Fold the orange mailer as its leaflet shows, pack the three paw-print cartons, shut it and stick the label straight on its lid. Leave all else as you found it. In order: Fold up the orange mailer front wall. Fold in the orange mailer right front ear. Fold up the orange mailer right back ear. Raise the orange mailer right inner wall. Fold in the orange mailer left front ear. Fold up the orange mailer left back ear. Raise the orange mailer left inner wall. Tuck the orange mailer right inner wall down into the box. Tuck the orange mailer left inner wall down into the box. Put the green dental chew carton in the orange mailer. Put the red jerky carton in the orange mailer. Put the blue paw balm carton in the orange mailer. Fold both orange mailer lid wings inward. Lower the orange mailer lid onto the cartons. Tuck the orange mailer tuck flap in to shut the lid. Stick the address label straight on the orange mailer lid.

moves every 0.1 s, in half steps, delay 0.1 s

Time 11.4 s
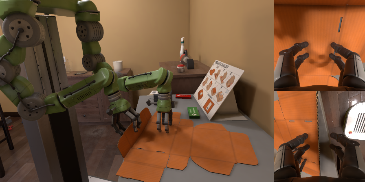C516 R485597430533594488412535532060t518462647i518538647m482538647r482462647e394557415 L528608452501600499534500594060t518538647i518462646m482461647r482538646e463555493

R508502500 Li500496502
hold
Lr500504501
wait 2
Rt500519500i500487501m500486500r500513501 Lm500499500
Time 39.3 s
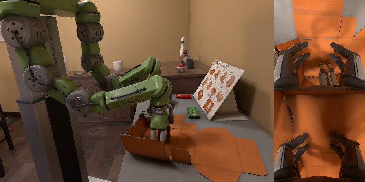C516 R518608413501600500536499593060t518462647i518537647m482539647r482461646e442555416 L524594452514599495592485463060t518538647i518462646m482464646r482538647e457559496

Rt500500499 Lm500498500
L502502499
Rm500498499 Lm500498501
Ri500506501r500505501 Lm500498501
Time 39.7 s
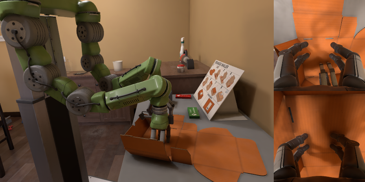C516 R518608413501600500536499593060t518462646i518537647m482539647r482461646e442555416 L524594452514599495592485463060t518538647i518462646m482463646r482538647e457559496

hold
Rt500500501 Lm500499500
Rm500501501 L519502516
Ri500505502 L545500546
L549502576499500498500
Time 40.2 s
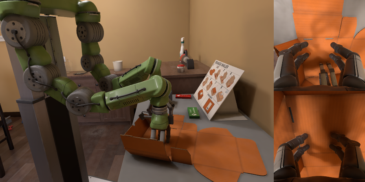C516 R518608413501600500536500593061t518462647i518539646m482538646r482462646e442555416 L526594455514599495592486463060t518538647i518462646m482462647r482538647e458559497

L529508594496498493500
R493524498 L512510590492488494500m500501500
R491510490 L512500569487472506500
R490498484501502502500m500501500 L517490547480450520500
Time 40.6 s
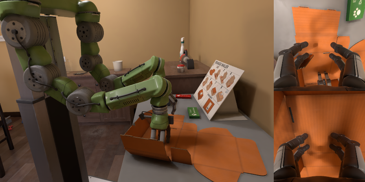C516 R518608412501600500536500593061t518462647i518539647m482538647r482463647e441555416 L532595472516598491593482469060t518538647i518462646m482461647r482538647e455561504

R490488484r500501501 L518484535475430531500e538474510
R509482479i500499501r500498501 L513486524474422534500e542476509
R545484473i500496499r500497500 L513490509478422533500e536474509
R576492467i500495499r500497499e578464483 L527500491485420535500
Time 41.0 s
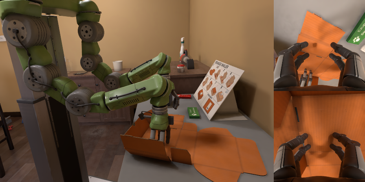C516 R519606408500600500537500593065t518462647i518543648m482538647r482465648e445552414 L536593478503598478598502520060t518538647i518462646m482462647r482538647e463556506

R593496462r500497499e592454481 L552506471490416538500
R580500466i500498499 L573512457492414541500
R546500479 L585512448494418541500
R514506492 L577514448497432536500
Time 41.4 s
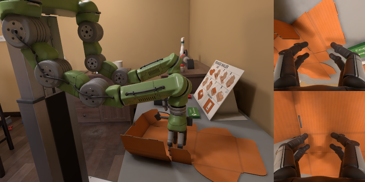C516 R536605402499600500537500593060t518462647i518538647m482538647r482462647e460543411 L547594472490595469565530570060t518538647i518462646m482462647r482538647e481547503

R499512498 L562514454497450526500
R496520501 L543522459493470514500
R496530499 L526538464491486506500
R496530501 L512540474494496502500
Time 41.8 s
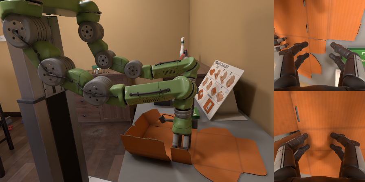C516 R537608401500600500537500593060t518462647i518538646m482538647r482462646e460543411 L559598463484591462535541584060t518538647i518462646m482462647r482538647e493540500

R496530499 L505524486498500499500
Ri500501501 L504510493
Rt500501500
Rr500502501
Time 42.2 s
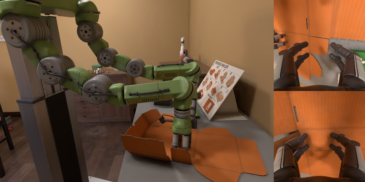C516 R538608402501600500537500593060t519461647i518537646m482537646r482461646e461543411 L560603460484590459533544584060t518538647i518462646m482462647r482538647e496539499

Ri500502502
Rr500503501
Rt500502500i500503502
Rm500502501
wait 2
Rm500502501r500504502 L498510494
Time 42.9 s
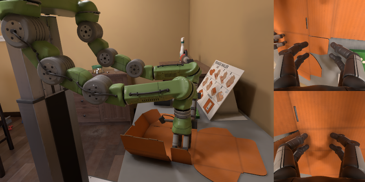C516 R538608402501600500537500593060t519461646i518537646m482537646r482461646e461543410 L560603460484590460533544584060t518538647i518462646m482462647r482538647e495540499

Ri500504502 L497518490500498500500
L496516486
Rm500502501 L495506483
L495504483t500501500
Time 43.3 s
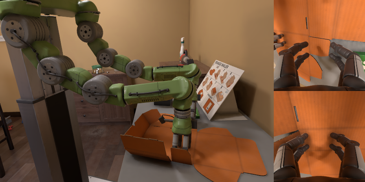C516 R538608402501600500537500593059t519463646i518537646m482537647r482461646e461543410 L559605458485590459533543584059t518537646i518462646m482462647r482538647e495541499

Rt500499500r500504501 L498504484
Ri500505502m500503501r500505501
L500504492
L500498494
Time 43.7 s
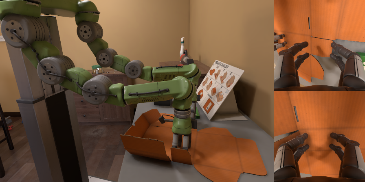C516 R538608402501600500537500593059t519462646i518537646m482537647r482461646e461543410 L559604456485590460533543584061t518539646i518462646m482462647r482540646e494541498

L500488494r500497500
L500480492r500496500
Ri500506501 L499472490r500495500
L498468486r500494500
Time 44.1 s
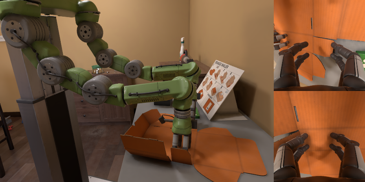C516 R538608401501600500537499593059t519462646i518537647m482538647r482461646e461543410 L558600456485590460532543584062t518539646i518462646m482462647r482542647e493540497

Rm500504500r500506501 L495466481t500496500i500505500m500505500
L493466473t500493499i500510499m500510499r500490499
Ri500506502 L491468467
L487474458
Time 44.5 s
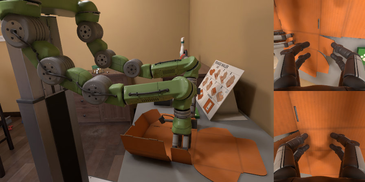C516 R538608401501600500537500593059t519462646i518537646m482538647r482461646e461543410 L557592452485591460533542585052t518538646i518470646m482470646r482541646e492538496

Ri500507502 L482482449t500493499r500488499
L480500441
L478518435t500498500i500498500m500498500r500492500
Rm500501500r500507501 L476530434493502506500t500504502i500496501m500496500r500499502
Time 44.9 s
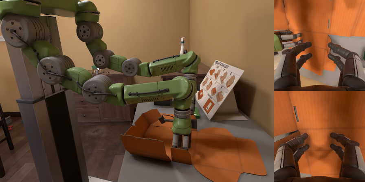C516 R538608401502600500537500593060t519462646i518537646m482540647r482462647e461543410 L553587443486591461533542585037t519524643i518471645m482471646r482528643e491537492

Ri500507502m500499500 L479536437491502506500t500511504i500495501m500495501r500506503
Rm500498500 L482540447491502506500m500495500r500510503
L486542456491500505500t500515504i500497500r500512504
Rm500498499r500503501 L494534477i500497500m500497500
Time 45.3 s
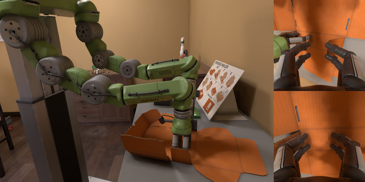C516 R537608401501600500537499593062t519462646i518540647m482540647r482464646e461543410 L548593430483589457532546583048t519530646i518467646m482466646r482530645e489539488

Lr500506501
Ri500505501m500499500r500503501 L503502497t500503500i500496500m500497500r500505500
L501502498m500497500r500505500
Lr500505500
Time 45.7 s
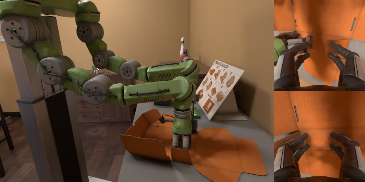C516 R538608401501600500537500593060t519462646i518538646m482538646r482462646e461543410 L548594429483588455532548582058t519537646i518463646m482463646r482537646e489540488

hold
hold
L519490538506500498500
Ri500506502 L534478580512500497500
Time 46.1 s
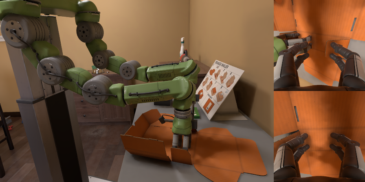C516 R538608401501600500537500593060t519462646i518538646m482538647r482462646e461543410 L549593432483588456532547582060t519538646i518462646m482462646r482540646e489540488

Rr500504502 L544478602515500494500r500499500
R496526501 L543490605515500496500
R496506499 L535500607508502498500r500498500
R492488502501498502500 L525506607498502501500
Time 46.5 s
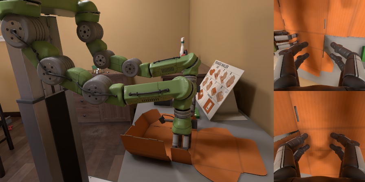C516 R538608401501600500537500593061t519462646i518539647m482538647r482463647e461543410 L557590454486592464533539586060t519538646i518462646m482462646r482539646e492537496

R460482519 L507510604495500503500
R419482538i500499499r500501499 L488510601495500503500
R378492556i500496499r500498499 L461510600
R367496561i500495499r500497499 L440516599498500501500
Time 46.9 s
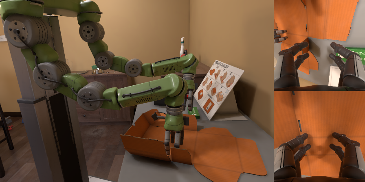C516 R524605408501600500537500593063t519462646i518541647m482538647r482465647e446552414 L557593475485590460533543584060t519538646i518462646m482462646r482538646e488540506

R406506542i500497499r500497499 L432524587
R459516517 L438530569499500502500
R495532503 L453540540497500503500
R502542499r500499500 L469544515495500503500
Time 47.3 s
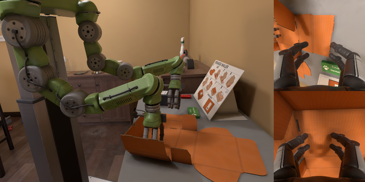C516 R511607413501600500536500593060t519462646i518538647m482538647r482463647e435557416 L545598489485590459532544584060t519538646i518462646m482462646r482538646e479545512

R499530498 L482530503495502503500
L494510500
Ri500501501
Rm500501501
